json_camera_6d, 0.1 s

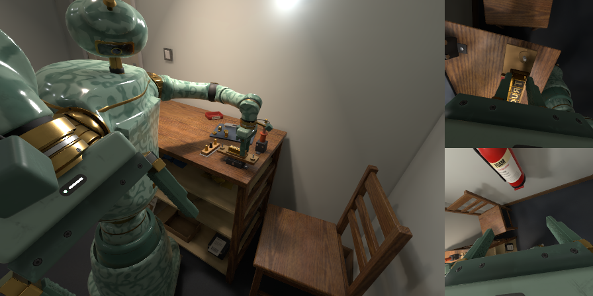R -72 112 206, 52 76 38, -48 63 -60, 110. L 98 14 882, -6 86 51, -51 41 -76, 31. Base. Camera 532, 6 -86 -50
{"right": {"position": [-0.072, 0.112, 0.206], "rotation": [0.701, -0.133, -0.701, -0.483, 0.634, -0.604], "gripper": 0.110}, "left": {"position": [0.098, 0.014, 0.882], "rotation": [0.858, 0.305, -0.413, -0.510, 0.409, -0.757], "gripper": 0.031}, "base": [0.000, 0.000, 0.000]}

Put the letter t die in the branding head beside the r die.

{"right": {"position": [-0.072, 0.112, 0.207], "rotation": [0.701, -0.133, -0.701, -0.483, 0.634, -0.604], "gripper": 0.110}, "left": {"position": [0.097, 0.014, 0.882], "rotation": [0.858, 0.304, -0.413, -0.509, 0.410, -0.757], "gripper": 0.036}, "base": [0.000, 0.000, 0.000]}
